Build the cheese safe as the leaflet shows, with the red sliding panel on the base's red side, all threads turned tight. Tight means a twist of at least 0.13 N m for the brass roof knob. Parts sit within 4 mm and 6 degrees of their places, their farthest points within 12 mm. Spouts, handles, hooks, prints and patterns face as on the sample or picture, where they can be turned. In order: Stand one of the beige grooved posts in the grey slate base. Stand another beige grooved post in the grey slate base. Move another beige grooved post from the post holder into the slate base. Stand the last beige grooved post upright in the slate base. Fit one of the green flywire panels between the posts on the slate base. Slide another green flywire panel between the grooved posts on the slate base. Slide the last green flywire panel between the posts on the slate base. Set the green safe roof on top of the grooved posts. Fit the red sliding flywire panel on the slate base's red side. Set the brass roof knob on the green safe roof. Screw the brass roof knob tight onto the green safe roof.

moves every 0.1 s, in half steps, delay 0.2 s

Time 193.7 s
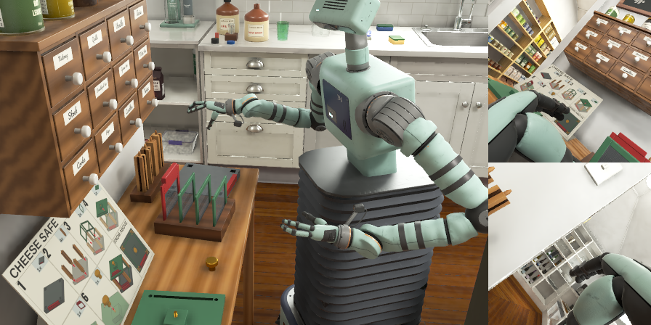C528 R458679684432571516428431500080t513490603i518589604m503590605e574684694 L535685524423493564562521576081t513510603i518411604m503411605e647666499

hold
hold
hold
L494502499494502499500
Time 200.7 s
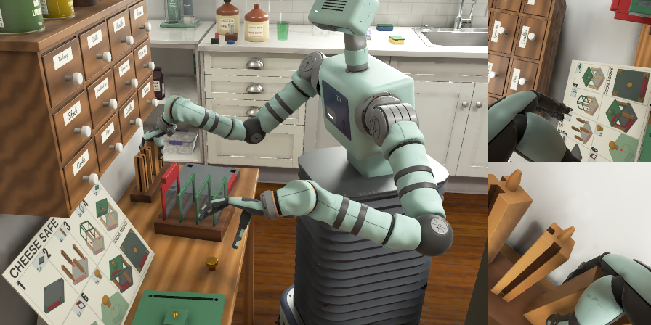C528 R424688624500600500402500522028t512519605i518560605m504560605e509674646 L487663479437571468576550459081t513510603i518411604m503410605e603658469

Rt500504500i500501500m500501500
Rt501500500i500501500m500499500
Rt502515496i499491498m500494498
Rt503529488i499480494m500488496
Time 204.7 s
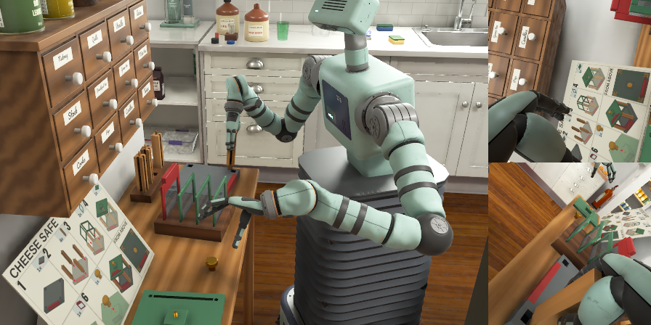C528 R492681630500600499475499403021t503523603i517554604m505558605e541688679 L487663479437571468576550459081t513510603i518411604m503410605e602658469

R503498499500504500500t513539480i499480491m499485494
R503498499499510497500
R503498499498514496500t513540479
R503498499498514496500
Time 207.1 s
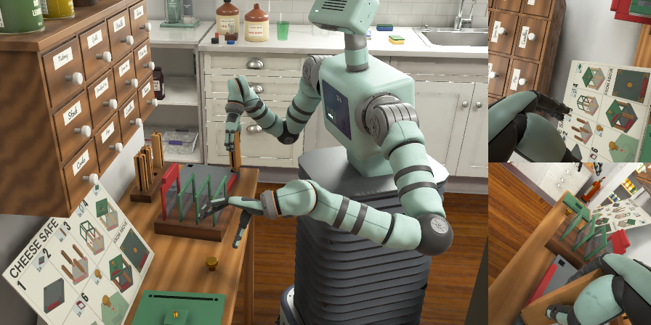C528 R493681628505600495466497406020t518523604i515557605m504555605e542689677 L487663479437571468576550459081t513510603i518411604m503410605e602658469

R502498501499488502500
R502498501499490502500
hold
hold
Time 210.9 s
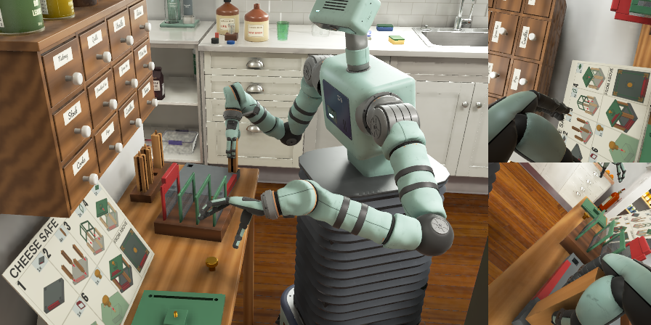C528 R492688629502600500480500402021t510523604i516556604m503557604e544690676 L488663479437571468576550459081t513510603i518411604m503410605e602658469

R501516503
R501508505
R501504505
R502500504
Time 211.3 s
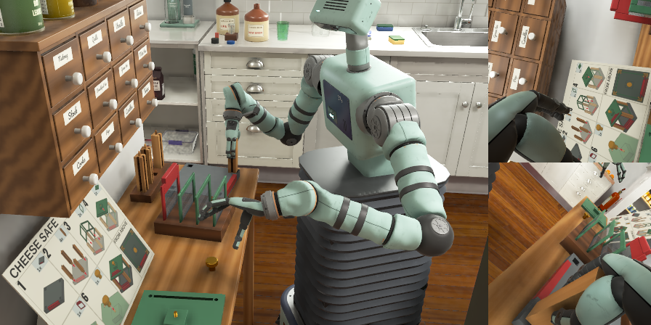C528 R492688629503600500480500402021t510523604i516557604m503557604e544690676 L487663478437571468576550459081t513510603i518411604m503410605e602659469

R504498505
hold
hold
hold
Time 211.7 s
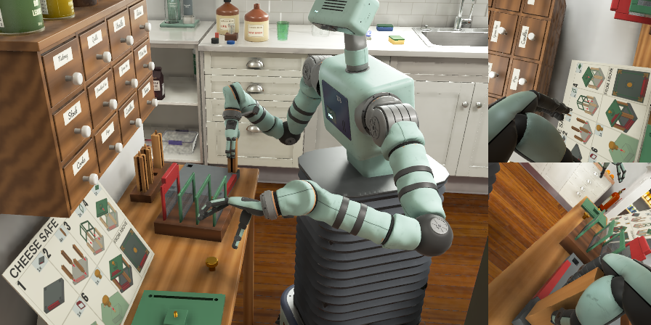C528 R492688629503600500480500402021t510523604i516557605m503557604e544690677 L487663479437571468576550459081t513510603i518411604m503410605e602658469

R502496501
hold
hold
hold
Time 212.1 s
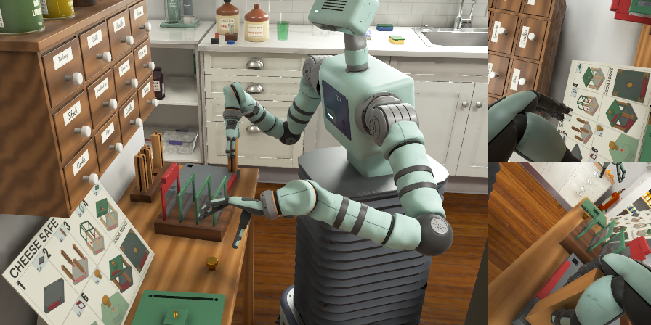C528 R492688629503600500480500402021t511523604i516557605m503557604e544689677 L487663479437571468576550459081t513510603i518411604m503410605e602658469

R503500502t504526490i501485495m501492497
Rt501505499i500497500m500498500
Rt500499500i500501500m500501500
R501498503t500499500i499501500m500501500
R501498503t500499500i500502500m500502500
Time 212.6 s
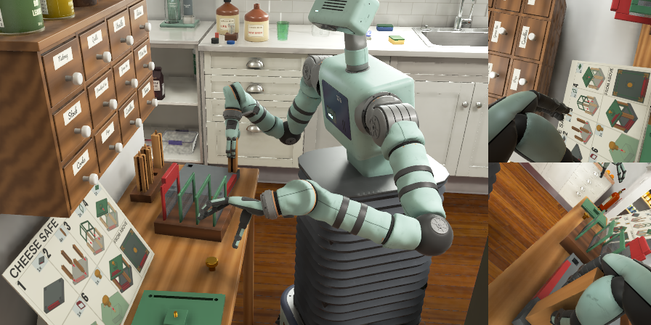C528 R492688629503600500480500402024t510521604i516558605m503558605e544690677 L487663479437571468576550459081t513510603i518411604m503410605e602658469

R501494503t500498500i500502500m500502500
R502488501t501491499i500508500m500508500
R502476501t502490500i501510500m500509500
R502456501t502493500i501507500m500506500
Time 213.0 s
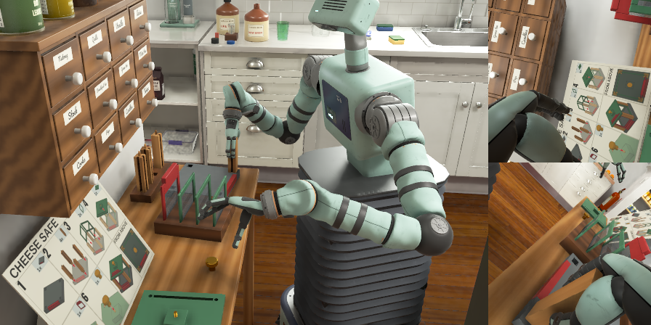C528 R492687629503600500480501402031t510518604i516562605m503562605e543689678 L487663479437571468576550459081t513510603i518411604m503410605e602658469

R499436502t501498500i502502500m500501500e451462536
R492422498t501500500i501498500e436450534
R482420491e425442528
R464434483e425450504
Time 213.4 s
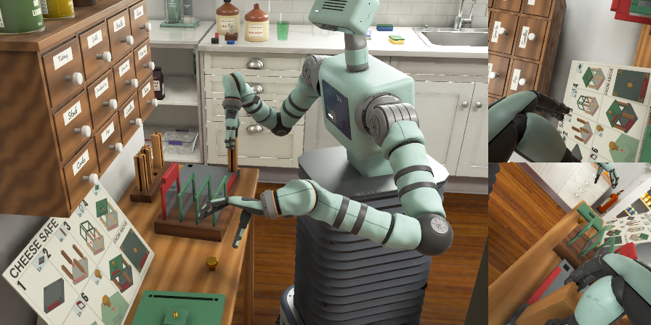C528 R491674629503600500480501402043t512512604i517568605m503567605e532680686 L487663479437571468576550459081t513510603i518411604m503410605e602658469

R441454474497502501500e430464477
R421474465499502502500e436478450
R408490459e441488430
R403498456499502502500e449492418
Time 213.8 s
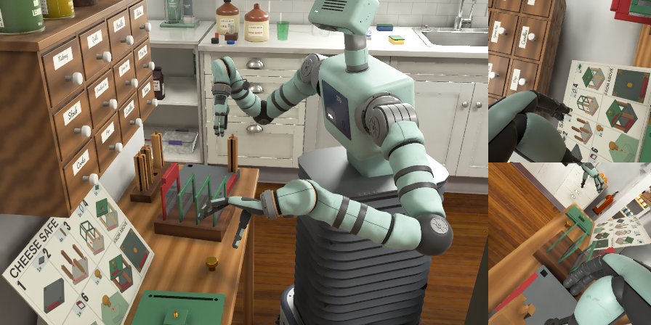C528 R479664623503600500479501402042t513511604i517567605m503567605e516671682 L487663479437571468576550459081t513510603i518411604m503410605e602659469

R399502454500502504500e453490411 L502498501
R398500456500502504500e456484406
R401500455500502504500e457476404
R401502455500502504500e461466405
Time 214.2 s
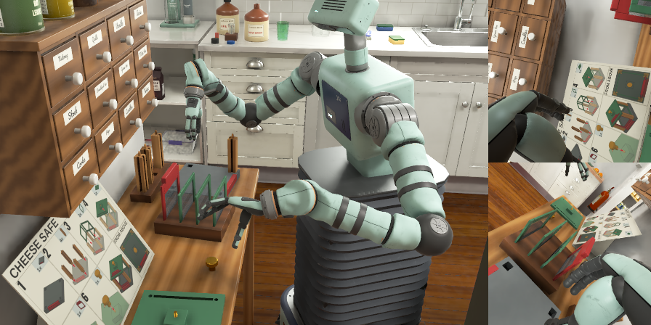C528 R456664614503600499478500402042t513511604i517566605m503567605e505667664 L487663479437571468576550459081t513510603i518411604m503410605e602659469

R401502455e463452410
R406504455501502505500
R411506458
R427506466
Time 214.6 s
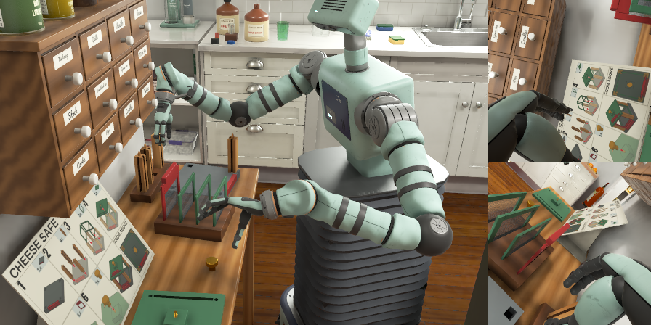C528 R434664603502600499477500403042t513511604i517566605m503567605e496656646 L487663479437571468576550459081t513510603i518411604m503410605e603659469

R447510475500502504500
R468510488
R484508495
R496506500
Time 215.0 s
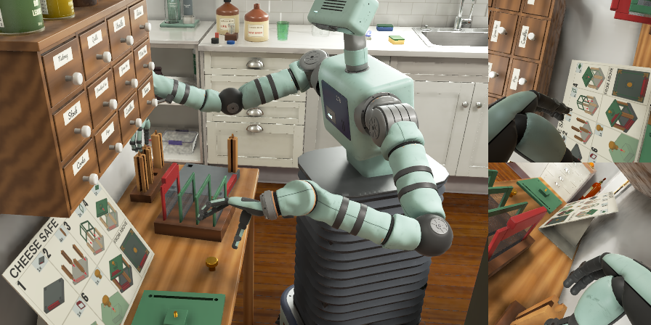C528 R420666597501600499476500403042t513511604i517566605m503567605e490642639 L487663479437571468576550459081t513510603i518411604m503410605e603659469

hold
hold
hold
hold
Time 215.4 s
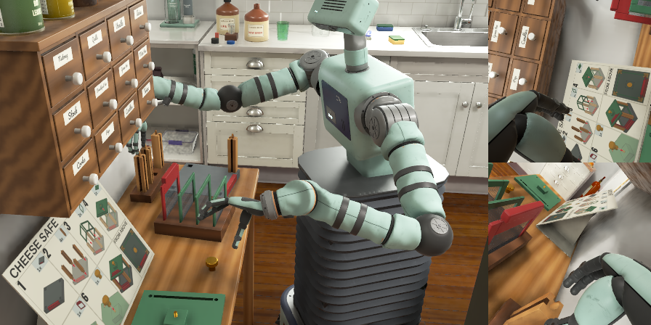C528 R419667597500600500476500403042t513511604i517566605m503567605e490642639 L487663479437571468576550459081t513510603i518411604m503410605e603658469

hold
R506498501
hold
hold
hold
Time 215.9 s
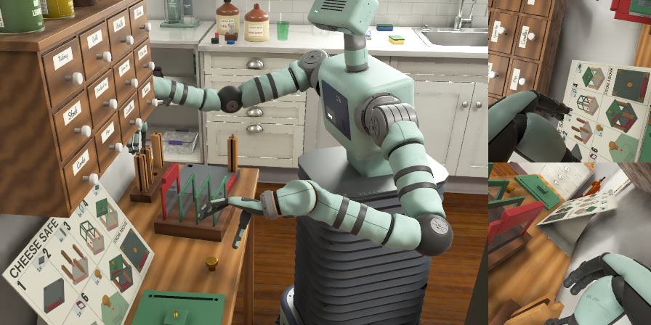C528 R420667597500600500476500403042t513511604i517566605m503567605e490642639 L487663479437571468576550459081t513510603i518411604m503410605e603658469

R502502504t500505500i500496500m501496500
R502510504t501510499i500494499m501497499
R501522503t500502500i500499500m500499500
R502536501t500506500i500496500m500498500
R503546502500502500500t501518496i500488498m500493499
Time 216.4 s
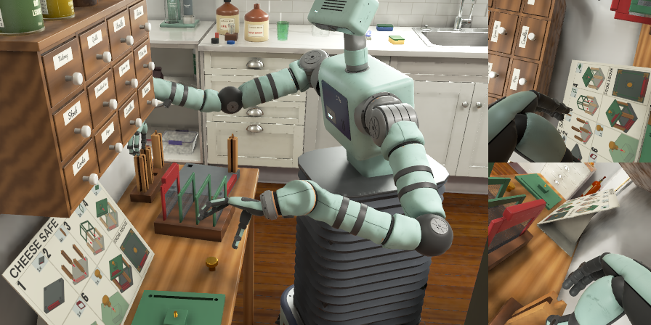C528 R419672597500600500476500403034t513517604i517563605m503564605e491643639 L487663479437571468576550459081t513510603i518411604m503410605e603658469

R502550504t500502500i500499500m500499500
R502552504t500494501i500503501
R503550502t500492501i500504501m500502501
R503536502
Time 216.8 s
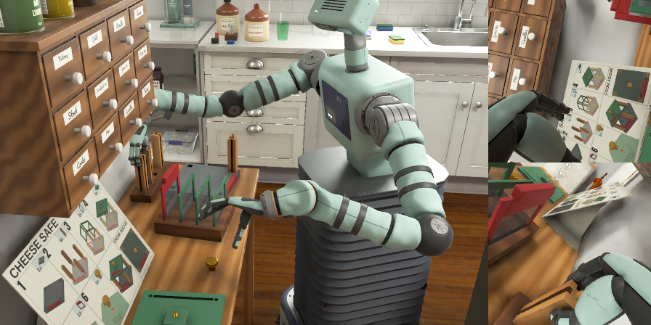C528 R419682597500600500475500403028t513520604i517561605m504562605e492647639 L487663479437571468576550459081t513510603i518411604m503410605e603658469

R503522502t500498500i500501500
R505508503
Rt500501500i500499500
hold
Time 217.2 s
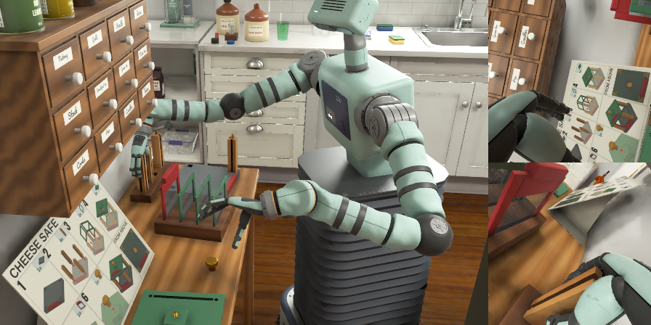C528 R419688597500600500475500403034t513515604i517563605m504563605e493648639 L487663479437571468576550459081t513510603i518411604m503410605e603658469

hold
Rt500503500i500497500m500497500
Rt500505500i500494500m500495500
Rm500495500
Rt500504500m500497500
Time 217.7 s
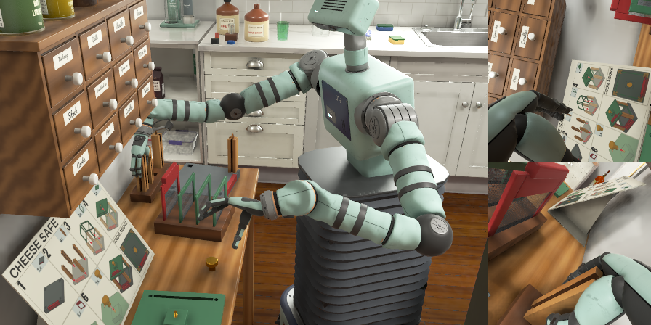C528 R419688597500600500475500403029t513518604i517560606m504560605e493648639 L487663479437571468576550459081t513510603i518411604m503410605e603659469

R502498504t500501500m500499500
Rt501516496i500489497m500495498
Rt503530488i499479492m500490496
R503498502t505539480i499472487m500486494
R503496502
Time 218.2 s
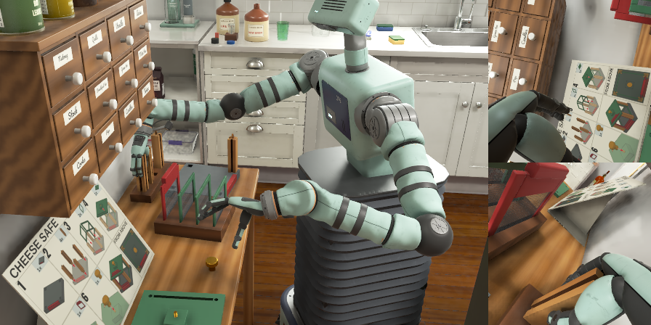C528 R419688597500600500475500403023t513521604i518557606m503558605e493648639 L487663479437571468576550459081t513510603i518411604m503410605e603659469

R503490502t504538480i500472487m501486494
R503482502
R503466502
R508454502
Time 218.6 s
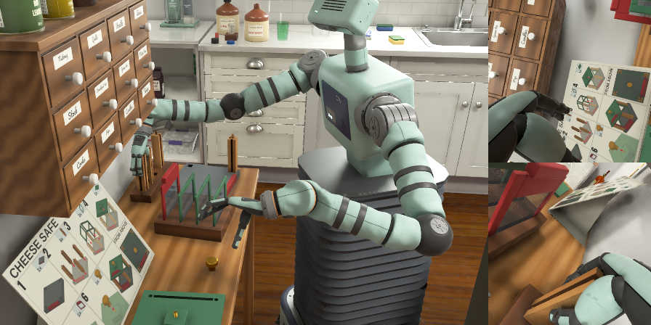C528 R419687597500600500475500403021t513523604i517556605m504557605e493648639 L487663479437571468576550459081t513510603i518411604m503410605e603659469

R522448506
R537452513
R554464523
R566480537
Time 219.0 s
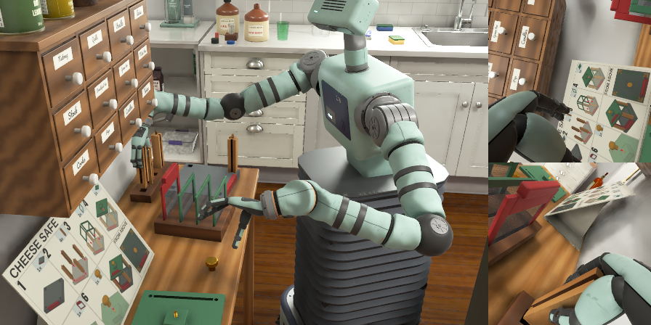C528 R422678598500600500475500403021t513523604i517556605m504557605e494652641 L487663479437571468576550459081t513510603i518411604m503410605e603658469

R570494558
R567504575501500498500
R559510589e537548559
R553512599499502497500e538538565
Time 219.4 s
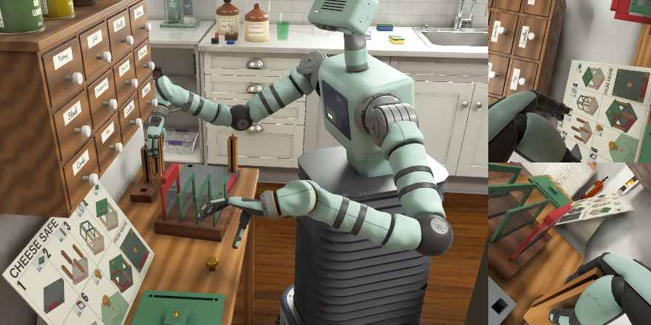C528 R436675607499600500475500403021t513523604i517556605m504557605e502666651 L487663479437571468576550459081t513510603i518411604m503410605e603658469

R550512600e539530572
R546512595e538522574
R540514582e533516562
R531512565e529510545
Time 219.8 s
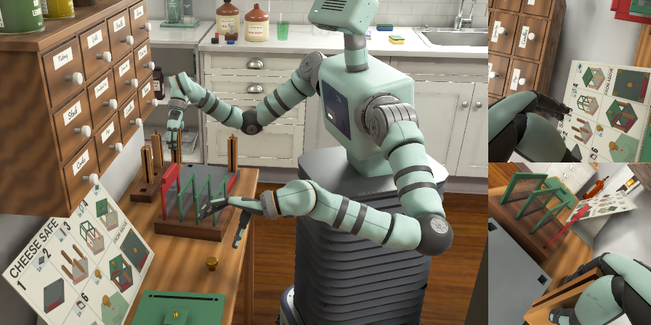C528 R447678628499600500474499404021t513523604i517556605m504557605e511674666 L487663479437571468576550459081t513510603i518411604m503410605e603659469

R519510542
R511506521
R506502510
hold
